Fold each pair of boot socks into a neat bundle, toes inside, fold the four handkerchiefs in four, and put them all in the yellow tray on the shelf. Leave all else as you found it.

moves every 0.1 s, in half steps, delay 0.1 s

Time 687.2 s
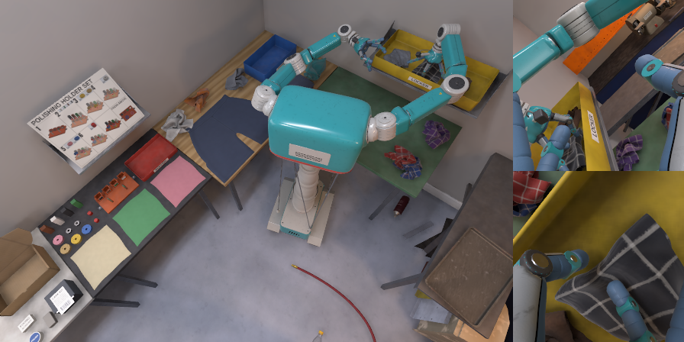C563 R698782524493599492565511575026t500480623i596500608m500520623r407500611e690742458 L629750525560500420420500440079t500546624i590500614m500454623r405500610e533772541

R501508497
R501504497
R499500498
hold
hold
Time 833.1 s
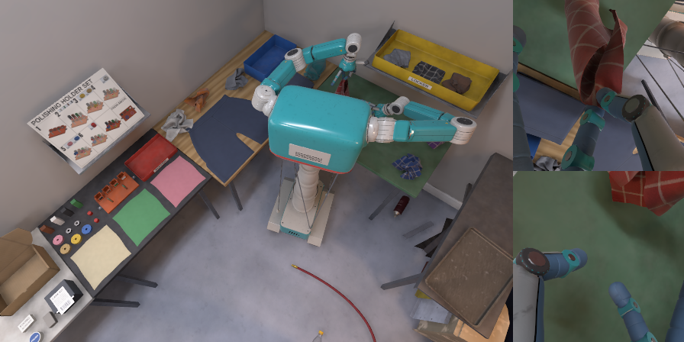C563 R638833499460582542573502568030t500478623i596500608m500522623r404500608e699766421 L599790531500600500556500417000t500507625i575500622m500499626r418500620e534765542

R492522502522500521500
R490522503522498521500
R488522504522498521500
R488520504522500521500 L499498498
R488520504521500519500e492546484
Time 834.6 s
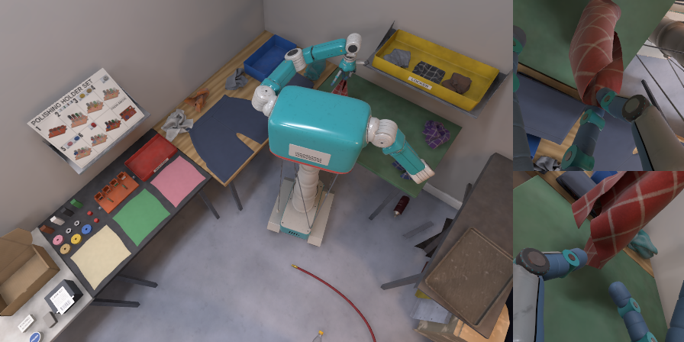C563 R628850505431518570571500571030t500478623i596500608m500522623r404500608e674816400 L599790531500600500556500417000t500507625i575500622m500499626r418500619e534766542

R494502501504500504500
hold
hold
hold
hold
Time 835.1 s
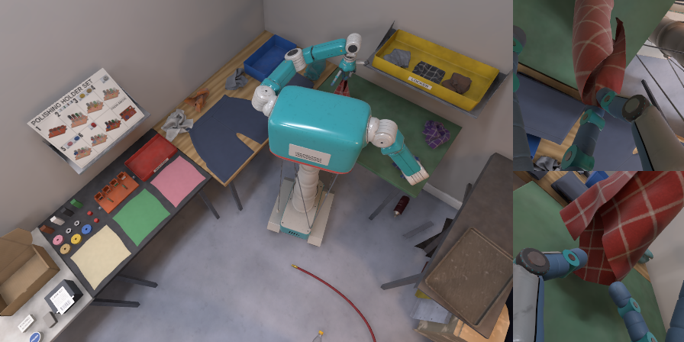C563 R627851506430513570571500571030t500478623i596500608m500522623r404500608e669820400 L599790531500600500556500417000t500507625i575500622m500499626r418500619e534766542

hold
hold
hold
hold
hold
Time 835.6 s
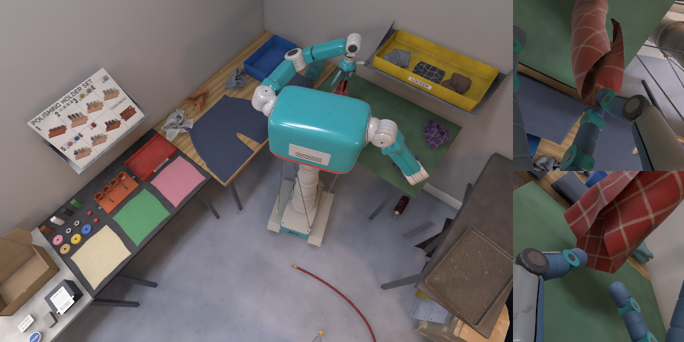C563 R627851506430513570571500571030t500478623i596500608m500522623r404500608e669820400 L599790531500600500556500417000t500507625i575500622m500499626r417500619e534766542

hold
hold
hold
hold
hold
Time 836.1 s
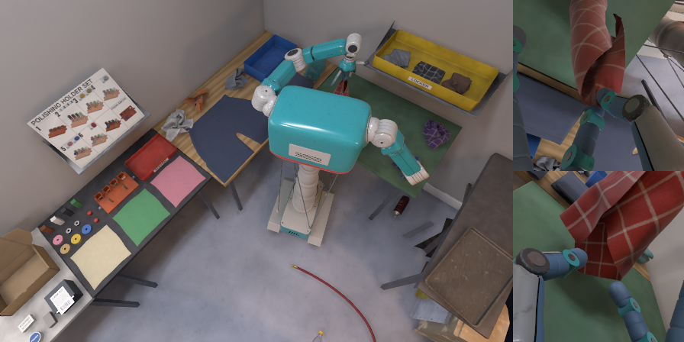C563 R627851506430513570571500571030t500478623i596500608m500522623r404500608e669820400 L599790531500600500556500417000t500507625i575500622m500498626r417500619e534766542

hold
hold
hold
hold
hold
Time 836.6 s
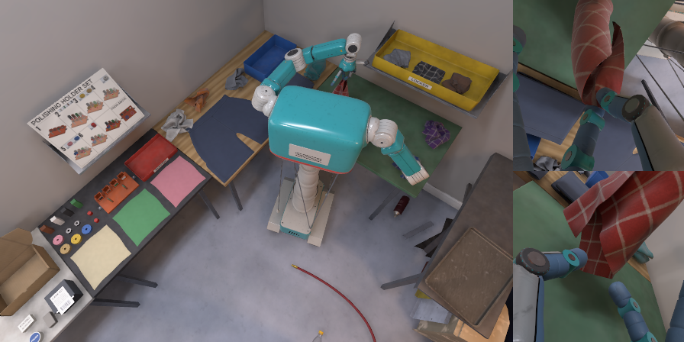C563 R627851506430514570571500571030t500478623i596500608m500522623r404500608e669820400 L599790531500600500556500417000t500507625i575500622m500498626r417500619e534766542

hold
hold
hold
hold
hold
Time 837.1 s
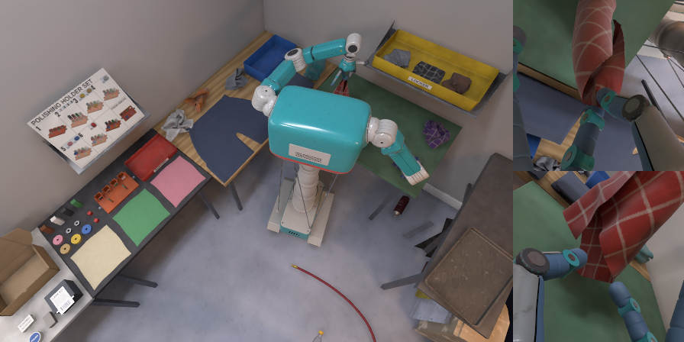C563 R627851506430514570571500571030t500478623i596500608m500522623r404500608e669820400 L599790531500600500556500417000t500507625i575500622m500498626r417500619e534766542

hold
hold
hold
hold
hold
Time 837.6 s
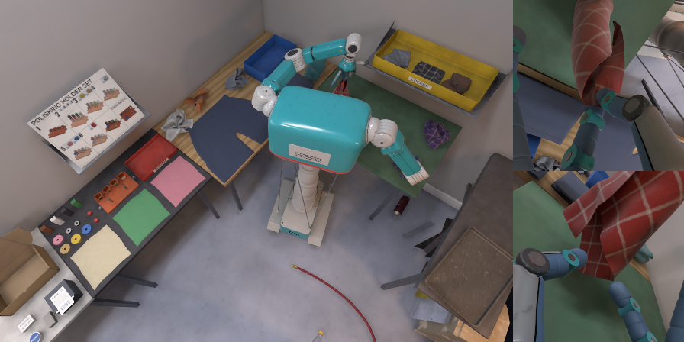C563 R627851506430514570571500571030t500478623i596500608m500522623r404500608e669820400 L599790531500600500556500417000t500507625i575500622m500498626r417500619e534766542

hold
hold
hold
hold
hold
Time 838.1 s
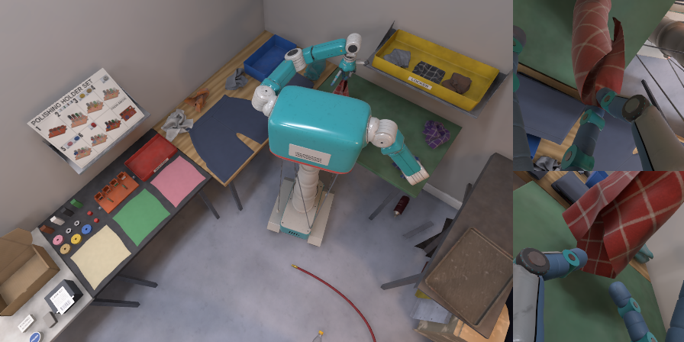C563 R627851506430513570571500571030t500478623i596500608m500522623r404500608e669820400 L599790531500600500556500417000t500507625i575500622m500498626r417500619e534766542

hold
hold
hold
hold
hold
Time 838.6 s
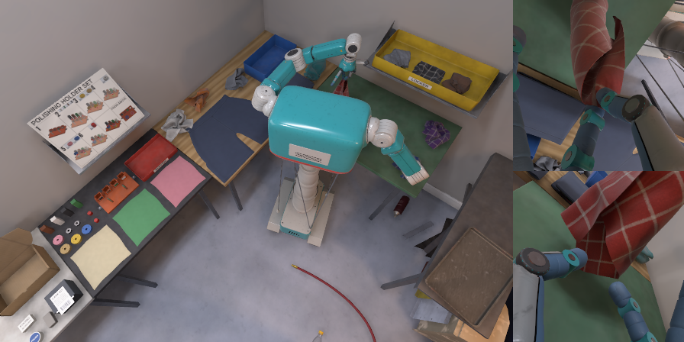C563 R627851506430514570571500571030t500478623i596500608m500522623r404500608e669820400 L599790531500600500556500417000t500507625i575500622m500498626r417500619e534766542

hold
hold
hold
hold
hold
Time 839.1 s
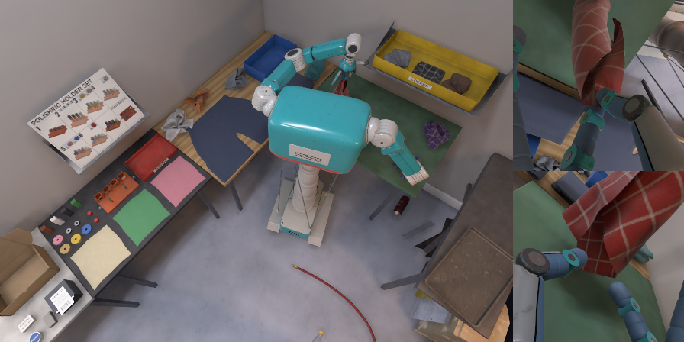C563 R627851506430514570571500571030t500478623i596500608m500522623r404500608e669820400 L599790531500600500556500417000t500507625i575500622m500498626r417500619e534766542

hold
hold
hold
hold
hold
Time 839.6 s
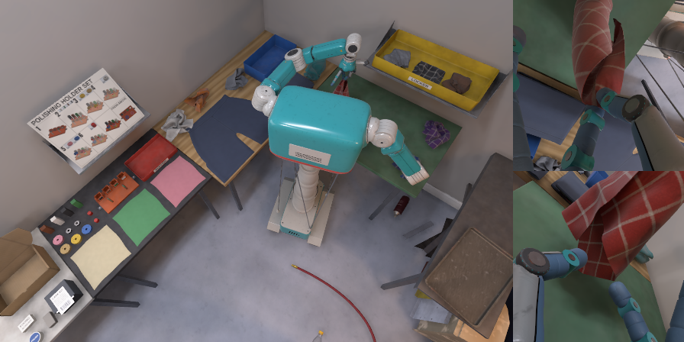C563 R627851506430514570571500571030t500478623i596500608m500522623r404500608e669820400 L599790531500600500556500417000t500507625i575500622m500498626r417500619e534766542

hold
hold
hold
hold
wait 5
R500498500 L499498498500498500500
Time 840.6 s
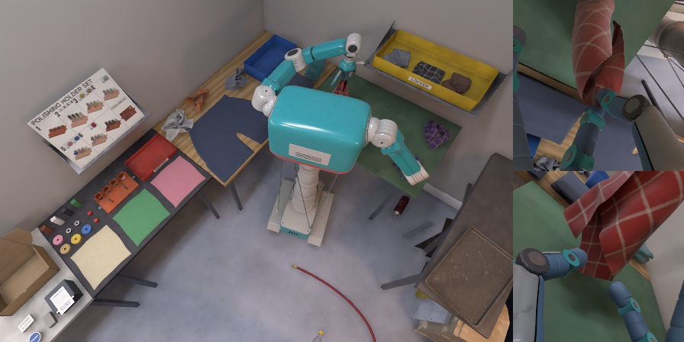C563 R627851506430513570571500571030t500478623i596500608m500522623r404500608e669820400 L599790531500600500556500417000t500507625i575500622m500498626r417500619e534766542

L499498498500496500500e496486504
R501498502 L499496498500490500500e494482505
R499498503 L500496500500486500500e496482504
R499498503 L500498500500480500500e496482504
R501498502 L500496500500476500500e494478505
